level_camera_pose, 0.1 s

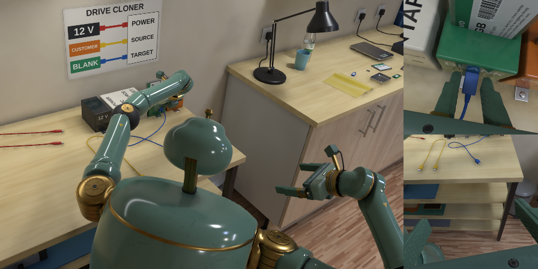R 335 715 862, -60 50 62, 67 -11 74, 110. L -67 888 1446, -36 82 44, 79 1 61, 27. Base. Camera 938, 7 57 82, 99 -12 0
R584679465440550562567489574110 L483722611464582544579501561027 B500500500

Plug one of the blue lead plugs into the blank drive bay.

L483722611464582544579501562036
